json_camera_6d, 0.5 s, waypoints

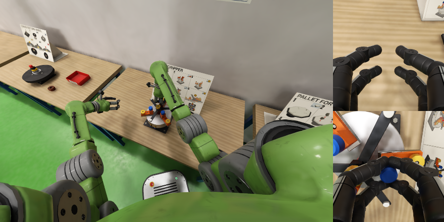R -33 -63 741, 0 53 85, 39 -78 48, 0, tips 19 -6 145, 18 6 145, -18 4 145, -18 -3 144. L -349 -60 766, 33 -22 92, 90 35 -24, 19, tips 18 18 147, 18 -18 147, -18 -18 147, -18 18 146. Base. Camera 744, 0 -56 -83
{"right": {"position": [-0.033, -0.063, 0.741], "rotation": [-0.919, -0.333, 0.211, 0.395, -0.781, 0.485], "gripper": 0.000, "thumb": [0.019, -0.006, 0.145], "index": [0.018, 0.006, 0.145], "middle": [-0.018, 0.004, 0.145], "ring": [-0.018, -0.003, 0.144]}, "left": {"position": [-0.349, -0.060, 0.766], "rotation": [0.274, -0.909, -0.314, 0.904, 0.355, -0.238], "gripper": 0.019, "thumb": [0.018, 0.018, 0.147], "index": [0.018, -0.018, 0.147], "middle": [-0.018, -0.018, 0.147], "ring": [-0.018, 0.018, 0.146]}, "base": [0.000, 0.000, 0.000]}

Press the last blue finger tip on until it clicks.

{"right": {"position": [-0.033, -0.062, 0.742], "rotation": [-0.919, -0.333, 0.211, 0.395, -0.780, 0.486], "gripper": 0.019, "thumb": [0.018, -0.017, 0.146], "index": [0.018, 0.017, 0.147], "middle": [-0.018, 0.018, 0.147], "ring": [-0.018, -0.017, 0.146]}, "left": {"position": [-0.349, -0.060, 0.766], "rotation": [0.274, -0.909, -0.315, 0.904, 0.355, -0.237], "gripper": 0.020, "thumb": [0.018, 0.018, 0.147], "index": [0.018, -0.018, 0.147], "middle": [-0.018, -0.018, 0.146], "ring": [-0.018, 0.018, 0.146]}, "base": [0.000, 0.000, 0.000]}
